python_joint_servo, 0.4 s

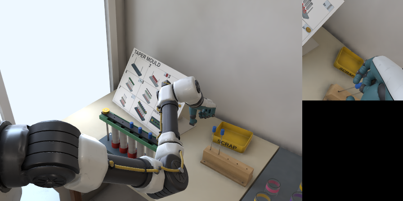R joints 22 44 81 16 -77 38, 485 -598 997, -3 -4 -100, 70 -72 1, 14, tips 17 27 106, 17 67 108, 6 43 74, -10 40 66, -22 39 60. Torso joints 431. Base. Camera -426 -314 1729, 82 -10 -56, -11 -99 1
arm.servo_j([0.381, 0.768, 1.405, 0.286, -1.338, 0.657])
arm.gripper.move(0.014)
arm.move_thumb(0.017, 0.027, 0.106)
arm.move_index(0.017, 0.067, 0.108)
arm.move_middle(0.006, 0.043, 0.074)
arm.move_ring(-0.010, 0.040, 0.066)
arm.move_little(-0.022, 0.039, 0.060)
torso.move(0.431)
base.move(0.000, 0.000, 0.000)

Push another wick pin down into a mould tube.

arm.servo_j([0.452, 0.858, 1.107, 0.450, -1.119, 0.501])
arm.move_index(0.018, 0.067, 0.108)
arm.move_little(-0.021, 0.039, 0.059)
